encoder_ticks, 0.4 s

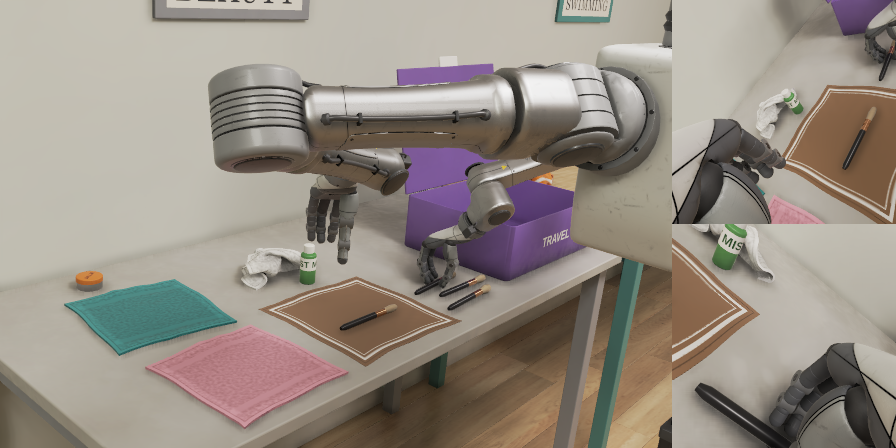R joints 48 57 -74 95 -148 45 -115, 601 -249 15, 0 0 -100, 99 11 0, 19, tips 16 34 133, 25 69 135, 6 70 135, -12 70 131. L joints 56 80 -80 144 36 -55 65, 482 217 233, -5 2 -100, -87 48 5, 104, tips 9 10 133, 25 -112 135, 7 -113 135, -11 -113 131. Torso joints 826. Base. Camera -357 1099 667, 66 -69 -31, -71 -71 7
2600,2700,1204,3130,366,2557,742,19,16,34,133,25,69,135,6,70,135,-12,70,131,2683,2960,1141,3689,2454,1426,2789,104,9,10,133,25,-112,135,7,-113,135,-11,-113,131,826,0,0,2048

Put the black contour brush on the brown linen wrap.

2599,2699,1203,3129,366,2556,742,10,16,40,132,25,65,135,6,67,135,-12,67,131,2683,2960,1141,3689,2454,1426,2789,104,9,10,133,25,-112,135,7,-113,135,-11,-113,131,826,0,0,2048
